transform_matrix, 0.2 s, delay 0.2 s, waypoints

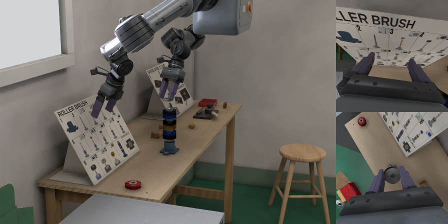R 234 8 246, 16 41 -90, 93 -37 0, 43. L 397 280 233, 43 -4 -90, -9 -100 0, 92. Base. Camera -468 1934 709, 33 -91 -25, -94 -34 0
right matrix: 0.328 0.931 0.163 0.234 0.835 -0.366 0.411 0.008 0.442 0.001 -0.897 0.246; gripper: 0.043
left matrix: 0.897 -0.089 0.433 0.397 -0.080 -0.996 -0.040 0.280 0.435 0.001 -0.901 0.233; gripper: 0.092
base: 0.000 0.000 0.000

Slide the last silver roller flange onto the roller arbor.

right matrix: 0.326 0.932 0.159 0.222 0.836 -0.363 0.411 0.009 0.441 -0.001 -0.898 0.244; gripper: 0.033
left matrix: 0.897 -0.089 0.433 0.397 -0.080 -0.996 -0.040 0.279 0.435 0.001 -0.900 0.233
